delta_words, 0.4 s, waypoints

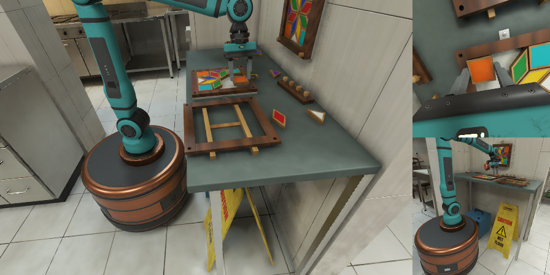R 112 321 761, 2 97 -25, -100 0 -8, 56. Camera 1232, -4 63 78, 100 6 0

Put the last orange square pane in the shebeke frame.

R right 1 down 12 away 1 tipaway 0 close 10
